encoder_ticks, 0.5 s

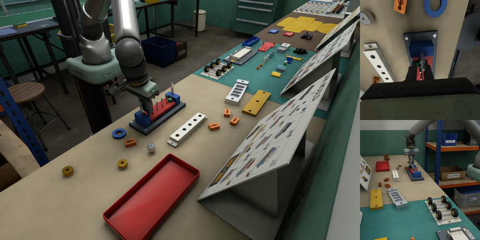R joints 1 44 -30 90 36 62 45, 573 -168 72, 0 21 -98, -100 0 0, 14. Torso joints 474. Camera 1042 -588 516, -48 62 -63, 79 61 0
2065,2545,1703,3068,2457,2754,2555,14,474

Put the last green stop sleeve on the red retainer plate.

2068,2556,1709,3071,2463,2740,2549,0,474
